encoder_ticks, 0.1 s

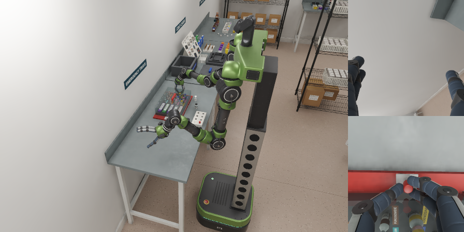R joints 36 34 52 30 -62 128, 609 -551 42, -5 2 -100, -99 -13 4, 5, tips 0 -11 145, 12 11 146, -12 11 147. L joints 25 0 135 -1 -104 -2, 528 430 318, 86 40 -33, -31 -11 -94, 126, tips 0 75 145, 12 -74 147, -12 -74 147. Torso joints 736. Base. Camera -25 1451 1364, 26 -75 -61, -95 -32 -2
2463,2435,2643,2391,1345,3502,5,0,-11,145,12,11,146,-12,11,147,2333,2043,3588,2037,867,2029,126,0,75,145,12,-74,147,-12,-74,147,736,0,0,2048

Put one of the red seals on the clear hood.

2463,2437,2633,2394,1353,3497,0,0,-4,142,12,4,144,-12,4,144,2333,2043,3587,2037,867,2029,126,0,75,145,12,-74,147,-12,-74,147,736,0,0,2048
